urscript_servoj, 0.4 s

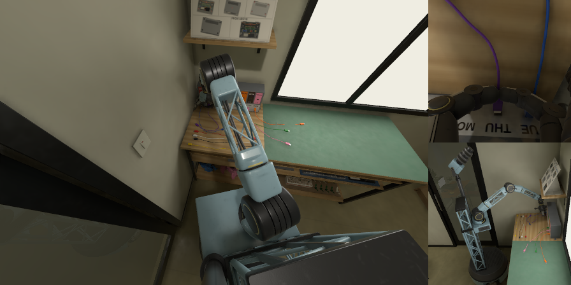R joints -10 60 -12 69 10 44 -72, 935 45 818, 14 -5 -99, 34 94 1, 0, tips 0 -13 158, 30 109 169, 0 8 161, -30 110 169. Torso joints 487. Base. Camera 11 188 1628, 56 -12 -82, -21 -98 0
servoj([-0.1791, 1.0416, -0.2012, 1.2111, 0.1671, 0.7657, -1.2491])
rq_move(255)
set_thumb([0.000, -0.013, 0.158])
set_index([0.030, 0.109, 0.169])
set_middle([0.000, 0.008, 0.161])
set_ring([-0.030, 0.110, 0.169])
set_torso([0.487])
set_base([0.000, 0.000, 0.0000])

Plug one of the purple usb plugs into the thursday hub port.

servoj([-0.1734, 1.0537, -0.2001, 1.1848, 0.1659, 0.7797, -1.2496])
set_thumb([0.000, -0.005, 0.153])
set_index([0.030, 0.109, 0.168])
set_middle([0.000, -0.006, 0.153])
set_base([0.000, 0.000, 0.0001])
